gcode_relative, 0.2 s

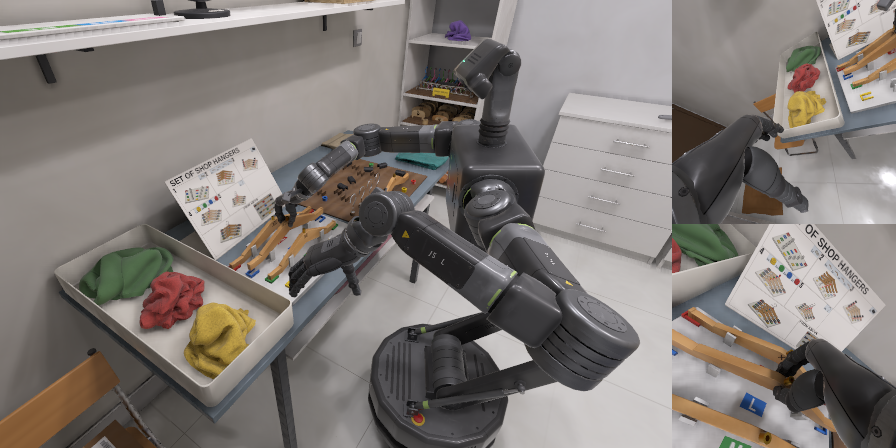R 584 -76 113, 2 -1 -100, 90 -43 2, 9, tips 15 34 124, 24 58 126, 7 58 125, -10 42 56, -22 41 51. L 356 382 294, 0 0 -100, -100 0 0, 96, tips 15 12 123, 21 -106 124, 4 -106 125, -13 -107 122, -28 -104 102. Base. Camera 250 896 806, 14 -81 -57, -99 -17 0

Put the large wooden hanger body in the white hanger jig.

T1 G91 G1 X-0.2 Y0.3 Z-4.8 A0.0 B0.0 C0.0 S0.0
T1 M100 (ring) -0.9 1.6 -0.6
